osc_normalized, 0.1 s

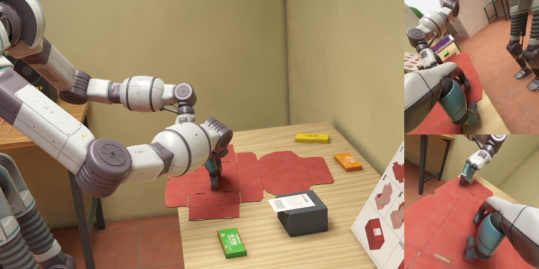R 626 125 1, 0 2 -100, 3 100 2, 24, tips 24 27 133, 25 88 134, 9 55 93. L 514 348 2, 0 -10 -100, 3 99 -10, 26, tips 24 -26 134, 25 -90 135, 8 -54 93. Base. Camera 641 -1610 823, -2 94 -35, 100 -1 -8

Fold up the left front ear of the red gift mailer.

[0.000, 0.000, 0.000, 0.000, 0.000, 0.000, 0.51, 0.000, 0.000, 0.000, 0.000, 0.000, 0.000, 0.000, 0.000, 0.000, 0.002, -0.006, 0.022, -0.071, -0.002, -0.001, 0.54, 0.000, 0.000, 0.000, 0.000, 0.000, 0.000, 0.000, 0.000, 0.000, 0.000, 0.000, 0.000]
